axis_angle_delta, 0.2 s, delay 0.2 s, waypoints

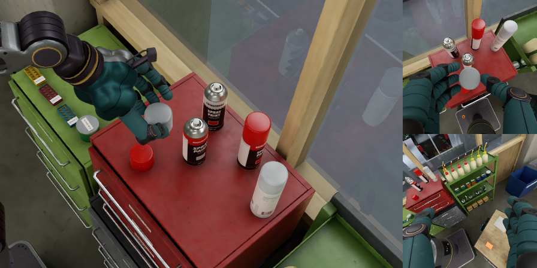R 626 -94 370, 23 76 -60, 87 -44 -23, 202, tips 0 -119 232, 37 116 235, 0 116 235, -37 116 235. L 150 653 262, 23 48 -85, 91 -42 0, 60, tips 0 45 232, 37 -39 234, 0 -43 235, -37 -39 234. Camera 684 290 1225, -38 36 -85, 64 77 4

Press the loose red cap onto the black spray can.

right position: 0.1 0.1 0.1; rotation: -0.48 -0.33 -0.82 0.1
left position: 1.7 5.3 -0.1; rotation: 0.26 0.58 -0.77 0.5; gripper: 4.5; thumb: 0.0 -0.4 0.0; index: 0.0 0.0 0.0; middle: 0.0 0.5 -0.1; ring: 0.0 0.0 0.0
